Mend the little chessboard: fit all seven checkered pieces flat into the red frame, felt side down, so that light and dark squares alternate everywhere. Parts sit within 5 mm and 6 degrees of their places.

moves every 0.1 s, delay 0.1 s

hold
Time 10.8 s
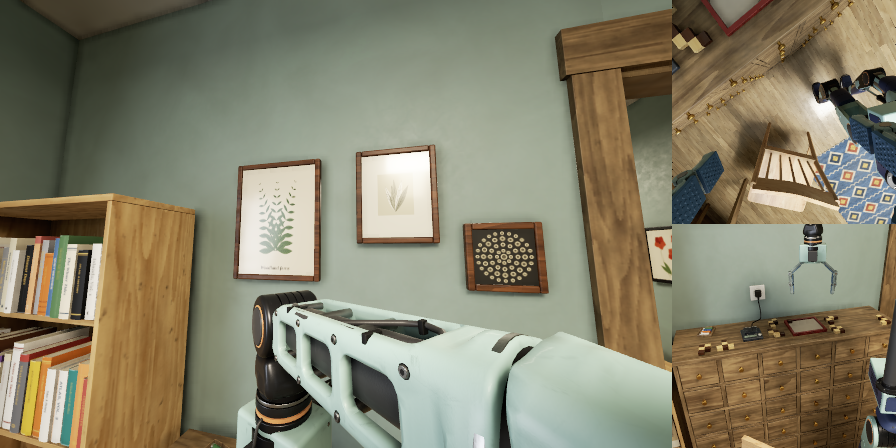C494 R483593320499600500582501443138e531525247 E534494

E498505
E493516
E490523
E492519
hold
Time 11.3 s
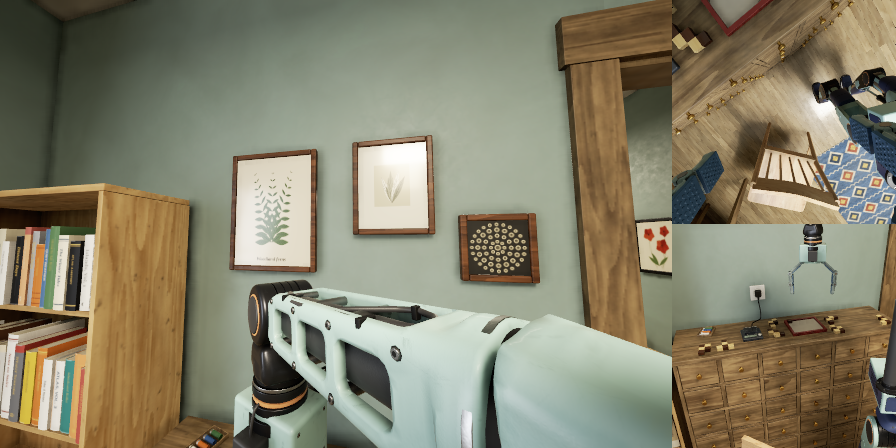C497 R481592319499600500584501445138e530523247 E533497

hold
hold
hold
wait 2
R504500507500500500460
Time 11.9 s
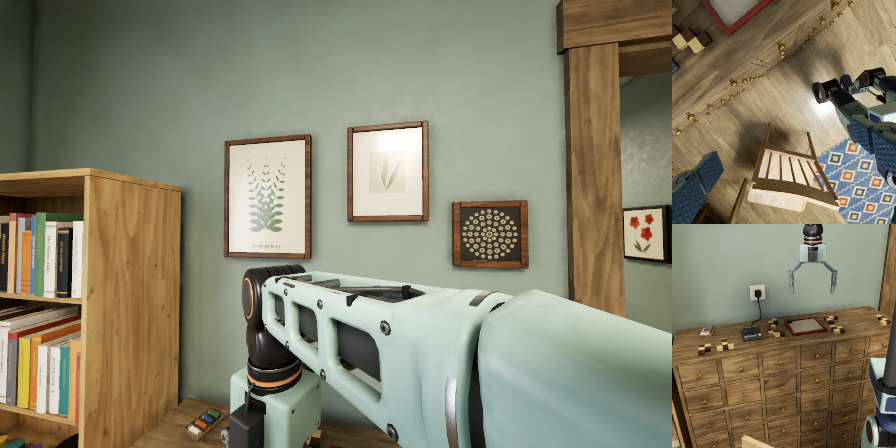C499 R479591319499600500585501447138e530523247 E532499

R509501516500500500460
R517505530500500500460
R524510542500501500460
R529513550500501500460
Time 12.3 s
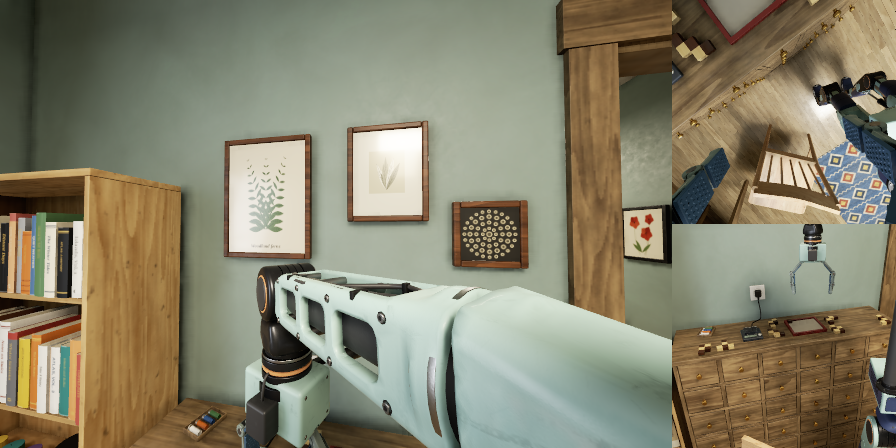C499 R483592326499600500585501447122e529523251 E532499

R530517551500500500460
R529520550500500500460
R529523550501501499460
R527527548
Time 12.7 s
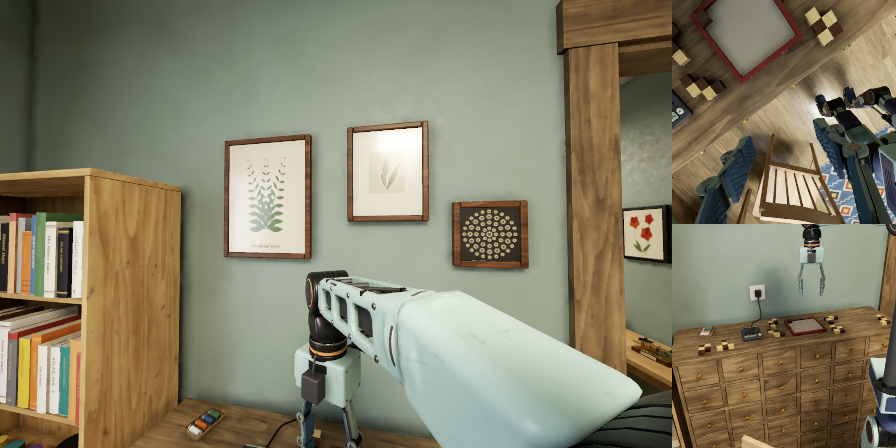C499 R496599348499600499584500446064e525528265 E532499

R526531546
R523535541
R519537534
R511530521
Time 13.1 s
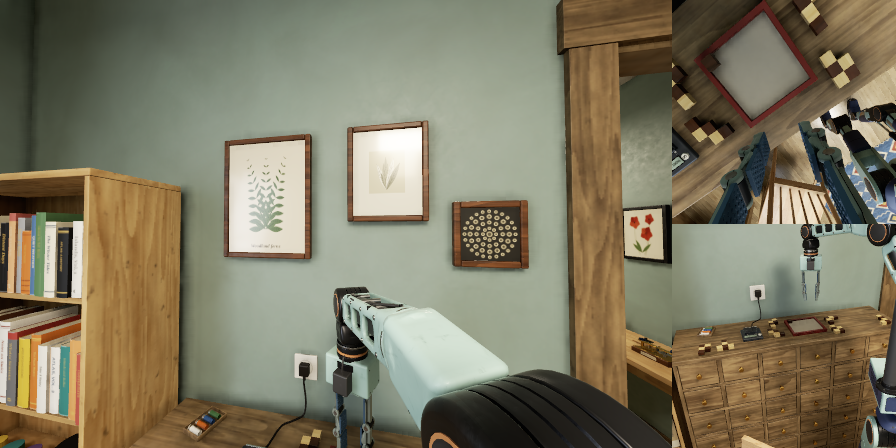C499 R507612367500600499584500445039e524537282 E532499

R505521510
R501510502
hold
hold
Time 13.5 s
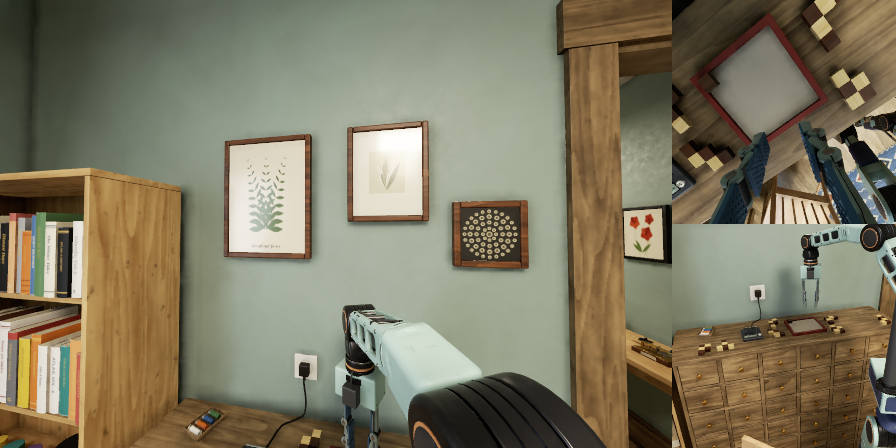C499 R511622373500600500584500445039e524541287 E532499

hold
E499502
E493517
E480544
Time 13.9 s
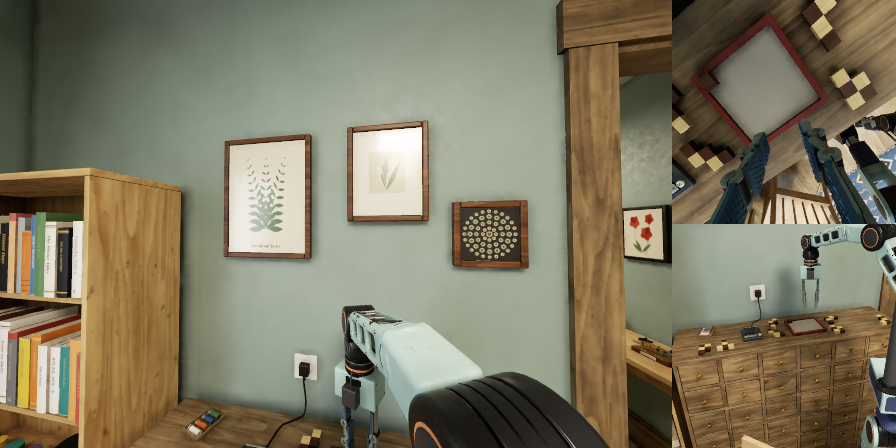C499 R511622373500600500584500445039e524540287 E532499

E465578
E451609
E442631
E438640
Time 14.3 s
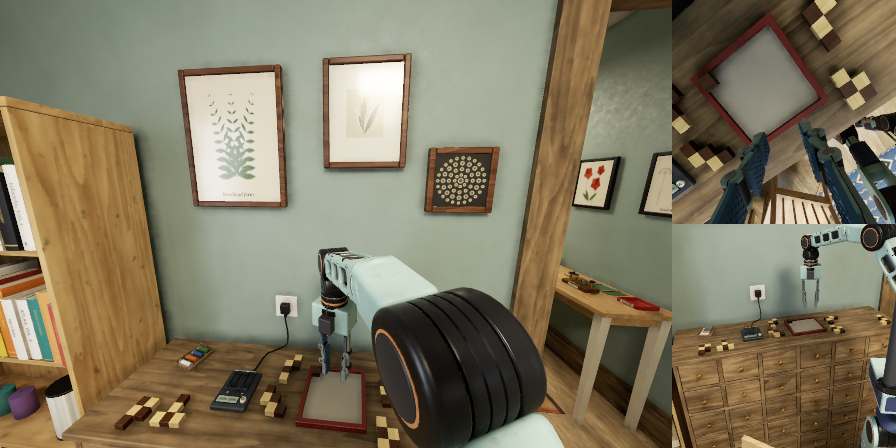C515 R493616372500600500590500456039e517534288 E525514

E440634
E449614
E462584
hold
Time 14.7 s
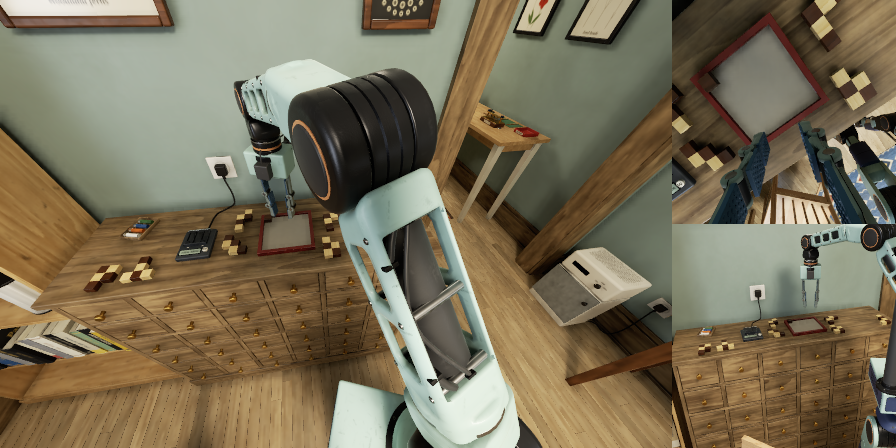C548 R456603368500600500598500481039e500521293 E510548

hold
hold
hold
hold
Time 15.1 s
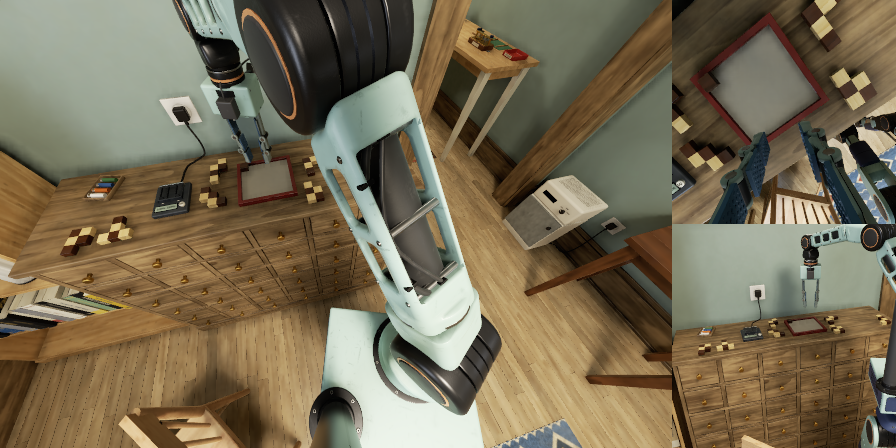C557 R445599367500600500599500488039e495518296 E506557

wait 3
B501503503
B502509508
B504514513
B505519518
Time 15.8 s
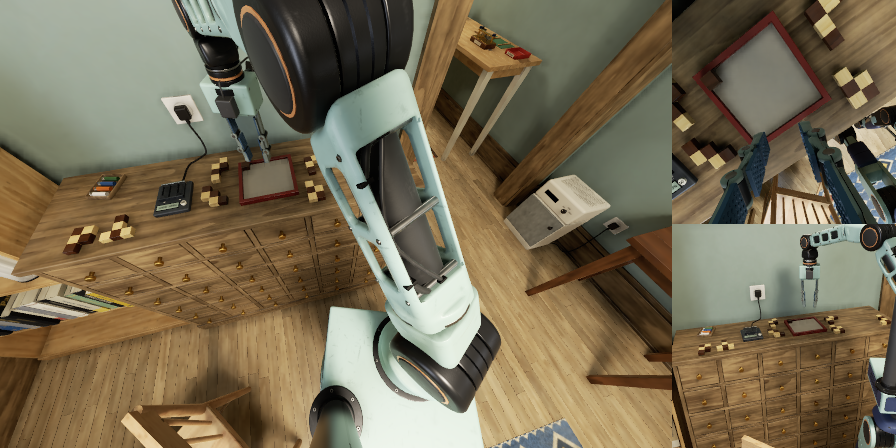C558 R445599367500600500599500488039e495518296 E506557

B506524522
B507528526
B508530529
B509533532
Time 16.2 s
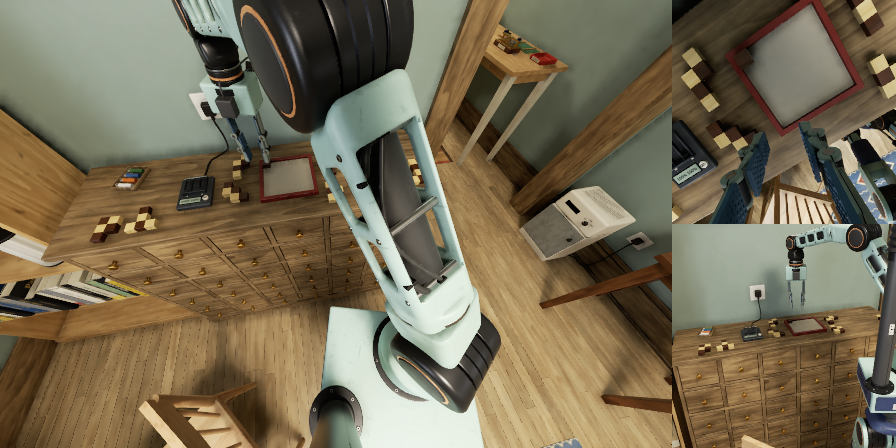C558 R445599367500600500599500488039e495518296 E506557

B509535533
B509537534
B509537535
B510537535
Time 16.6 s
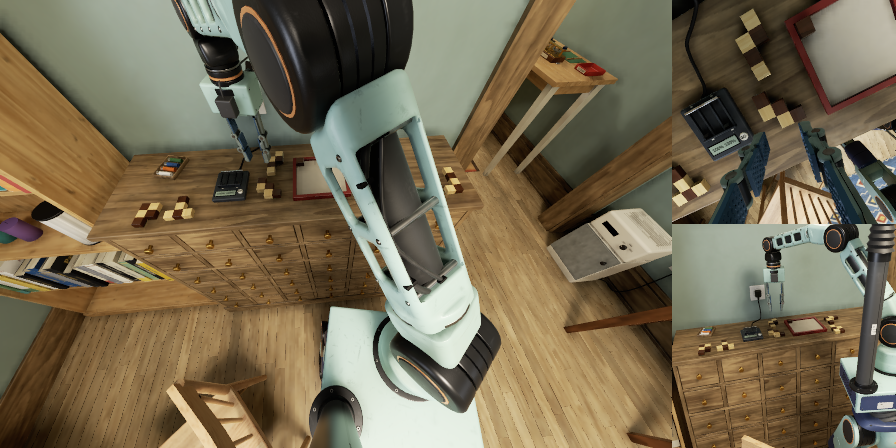C558 R445599367500600500599500488039e495518295 E506557

B509535533
B509533531
B508531529
B507528526
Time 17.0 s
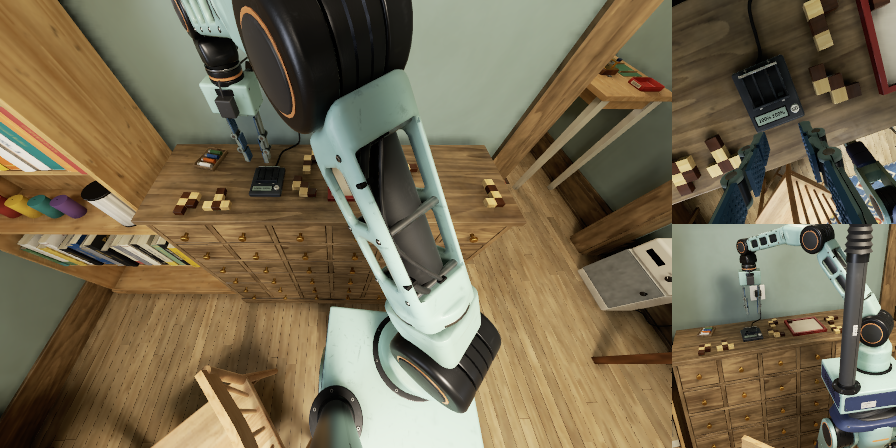C558 R445599367500600500599500488039e495518295 E506557

B506524522
B505519518
B504514514
B502509509
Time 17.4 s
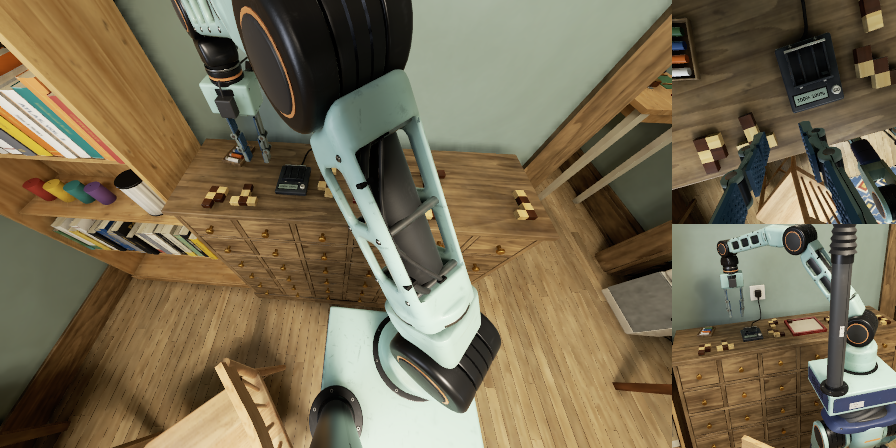C558 R445599367500600500599500488039e495518296 E506557

hold
hold
hold
hold
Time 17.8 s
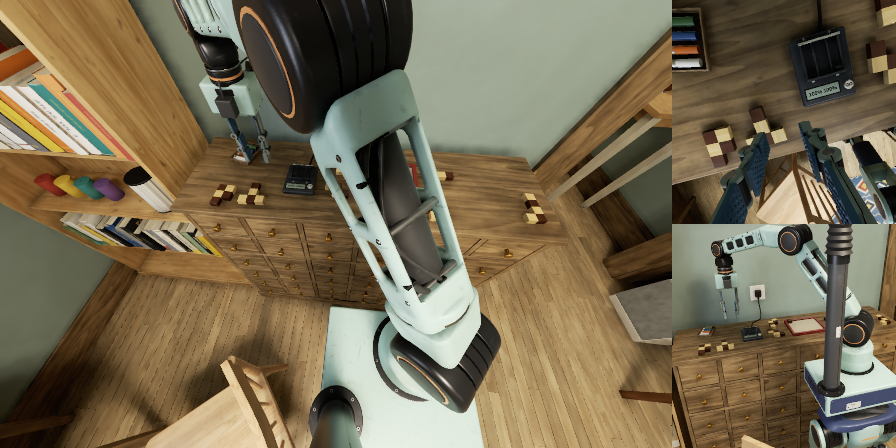C558 R445599367500600500599500488039e495518296 E506557

hold
hold
hold
R494503499
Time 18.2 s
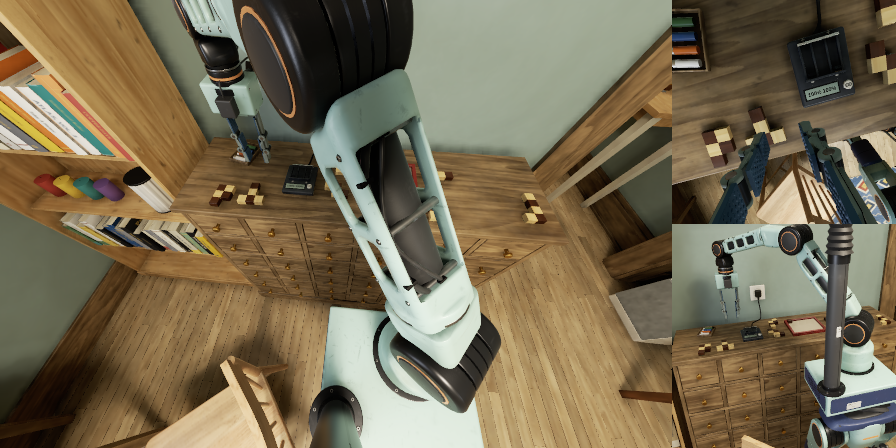C558 R445599367500600500599500488039e495518296 E506557

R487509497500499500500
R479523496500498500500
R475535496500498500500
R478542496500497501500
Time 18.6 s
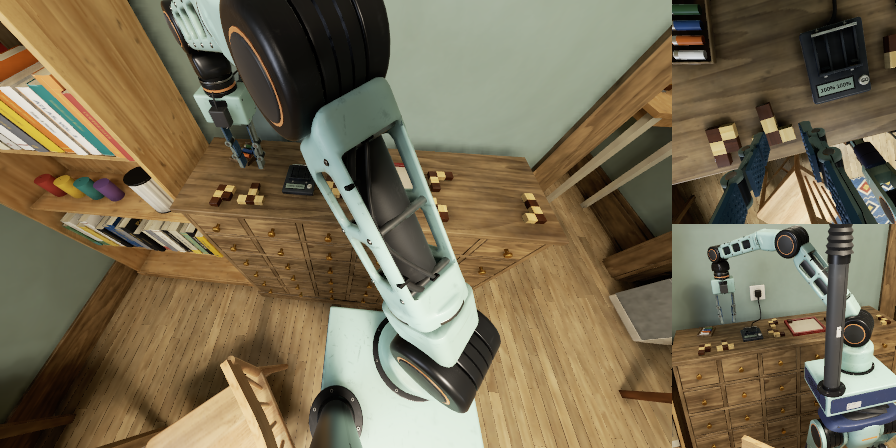C558 R439606366500600500599500490039e492520297 E506557

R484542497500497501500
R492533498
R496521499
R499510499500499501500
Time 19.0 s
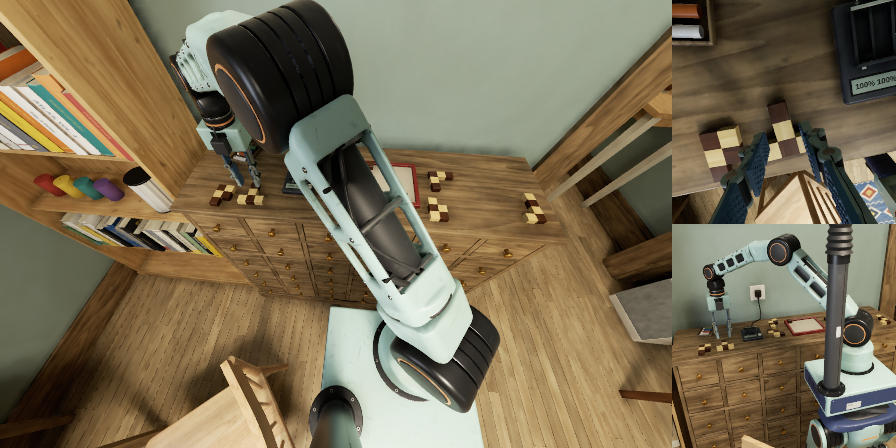C558 R433622365500600500600500493039e487526300 E506557

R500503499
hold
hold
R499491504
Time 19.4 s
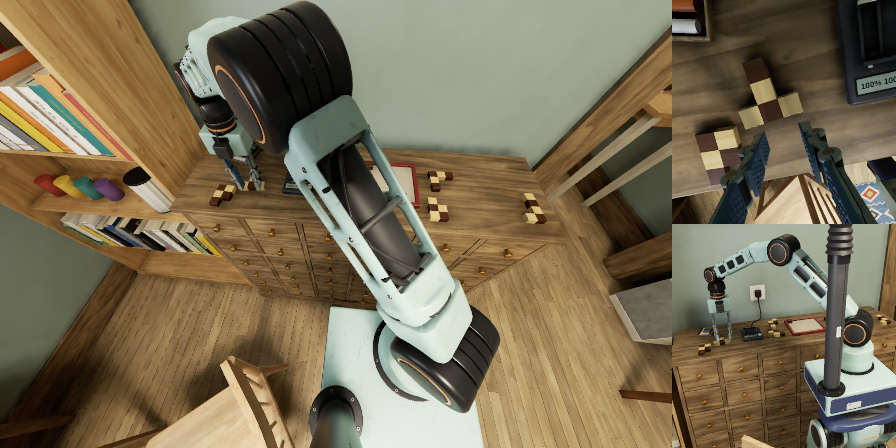C558 R432624364499600500600501494039e486526300 E506557

R499485511500499500500
R497489527500497499500
R495498539500496499500
R495510532500497500500
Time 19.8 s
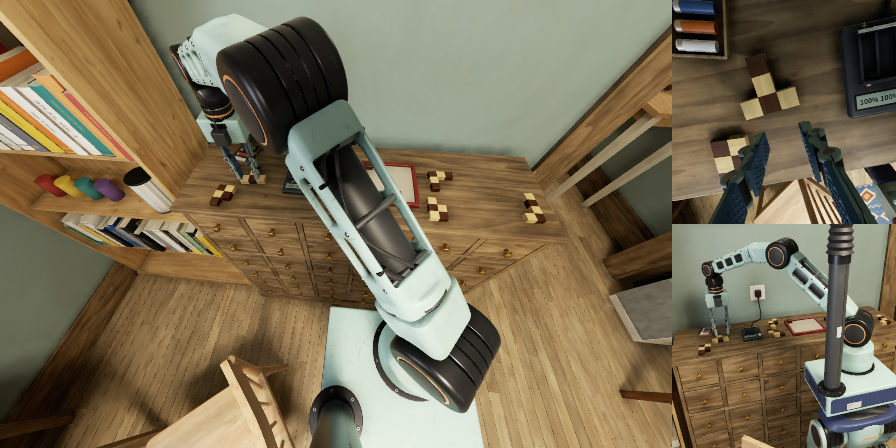C557 R431619372499600500600501497039e485529304 E506557

R498516517500498500500
R500511505
R500504501
hold
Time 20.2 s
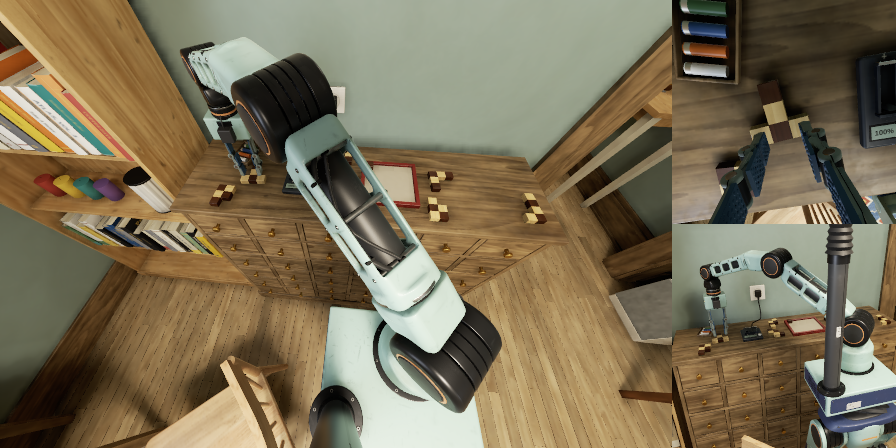C558 R431624379500600499600500499039e483538311 E506557

hold
R499503500500500501540
R499505500500500501540
R499506499500500500540
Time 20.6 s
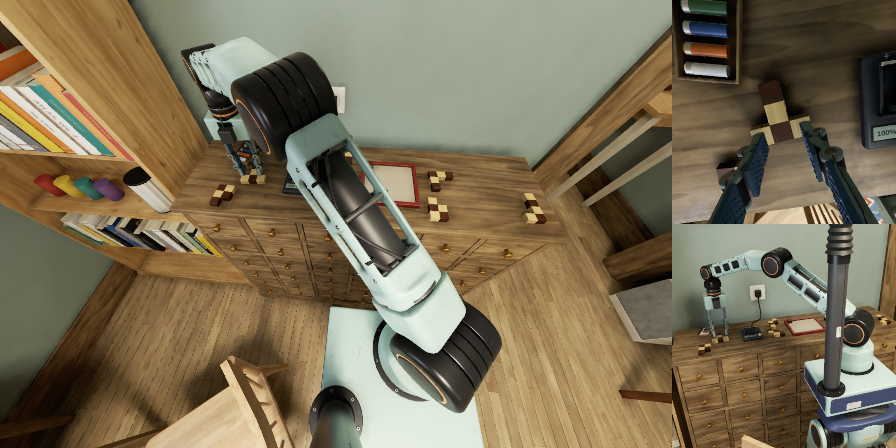C558 R430624379499600500600501499046e483538311 E506557

R498507499500500500540
R498507499
R499507500
R499509500501500500500
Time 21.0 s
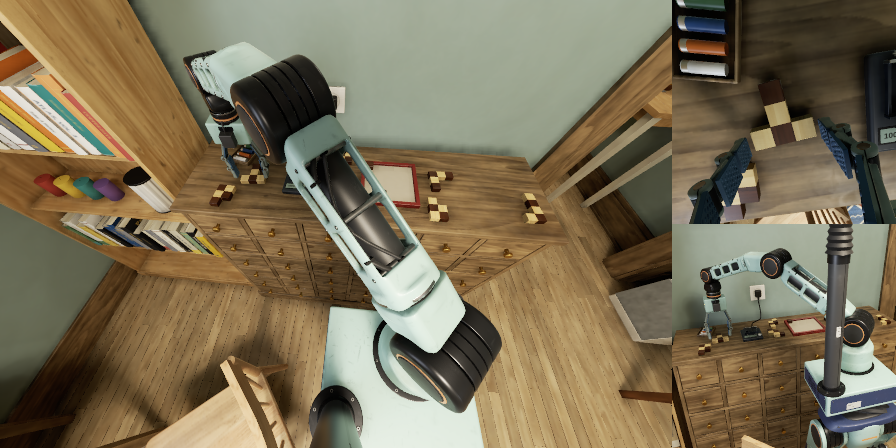C558 R430627379499600500600501499087e483539311 E506557

R499511500
R500508500
hold
hold
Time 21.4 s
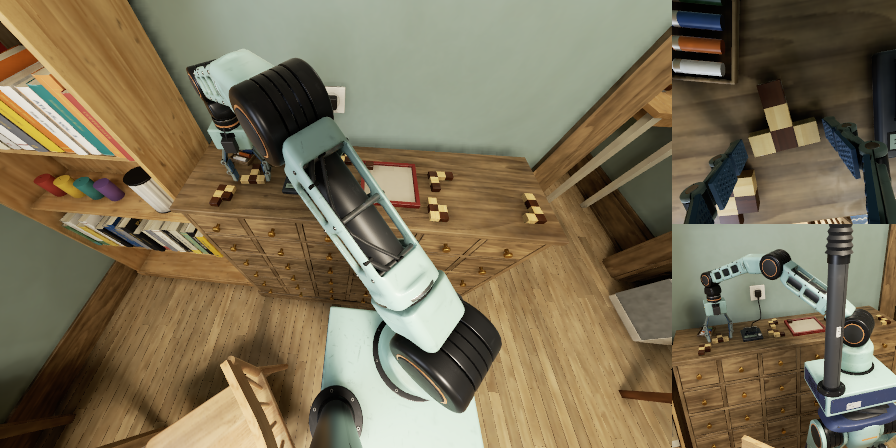C558 R430631379499600501600501499091e482540311 E506557

hold
R500500500500500500478
hold
hold
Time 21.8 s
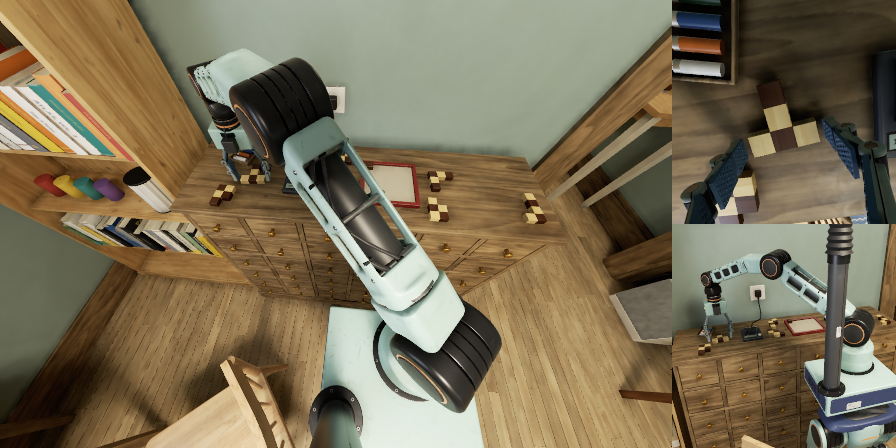C558 R430631379499600501600501499087e482540311 E506557

hold
hold
hold
R500498500
R501491500500500500490
